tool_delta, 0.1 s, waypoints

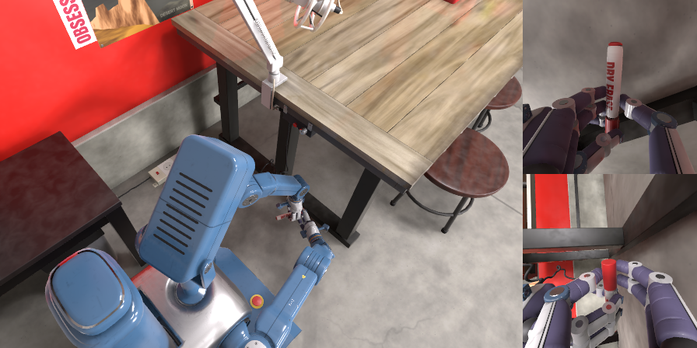R 223 1358 767, -32 17 93, 9 98 -15, 14, tips 0 -16 145, 12 15 146, -12 15 146. L 182 1359 752, -1 100 0, -30 0 95, 11, tips 0 19 145, 12 -10 146, -12 -9 147. Camera 1491, 3 81 58, 100 -3 0

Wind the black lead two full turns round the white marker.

R500500499500499501486t500509497i500494497m500493498 L500500501500500500489t500501500i500499500m500499500
